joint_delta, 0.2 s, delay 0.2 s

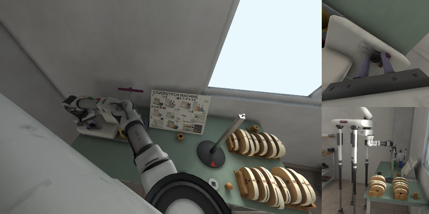R joints -53 87 -100 51 -89 80 -139, 393 664 856, 5 2 -100, -89 45 -4, 33. Torso joints 687. Base. Head 29 46. Camera 241 39 1480, 61 33 -72, 48 -88 0

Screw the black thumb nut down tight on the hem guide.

R501502501501503504677491 B500500500
